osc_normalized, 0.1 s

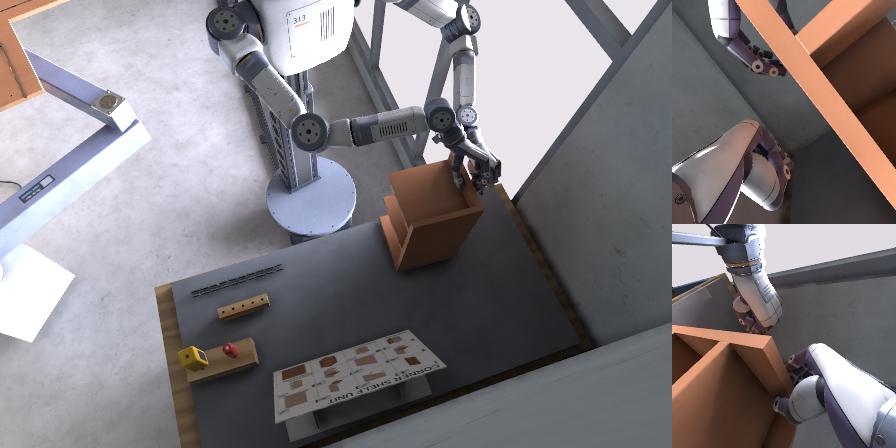R 675 152 344, 57 -33 -75, 35 93 -14, 19, tips 15 29 124, 20 64 126, 4 64 126, -13 63 122, -28 61 109. L 673 253 214, 63 -14 -77, -75 17 -64, 0, tips 21 -44 80, 18 -45 124, 6 -44 74, -10 -40 66, -23 -38 59. Base. Camera 1025 -475 1412, -37 22 -90, 52 86 0

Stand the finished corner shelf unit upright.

[0.000, 0.000, 0.000, 0.000, 0.000, 0.000, -0.03, 0.001, 0.013, 0.000, -0.001, -0.014, -0.002, 0.000, 0.006, -0.002, -0.006, 0.003, 0.006, 0.000, 0.000, 0.000, 0.000, 0.000, 0.000, 0.000, 0.000, 0.000, 1.00, 0.000, 0.000, 0.000, 0.000, 0.000, 0.000, 0.000, 0.000, 0.000, 0.000, 0.000, 0.000, 0.000, 0.000, 0.000, 0.000, 0.000, 0.000]
